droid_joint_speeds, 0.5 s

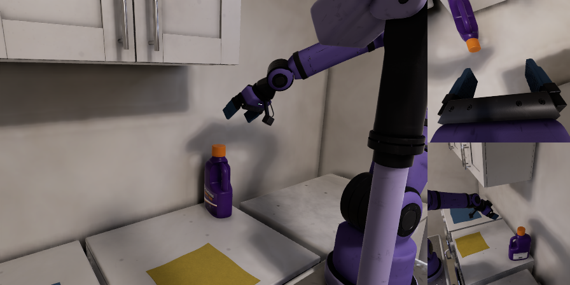R joints -77 -29 -63 132 -54 21 50, 697 -61 443, 69 23 -69, -10 97 21, 94. Camera -30 569 584, 79 -57 -24, -59 -81 1

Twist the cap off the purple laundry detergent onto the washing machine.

[-0.72, 0.09, -0.90, -0.42, 0.82, 0.38, 0.67, 0.00]
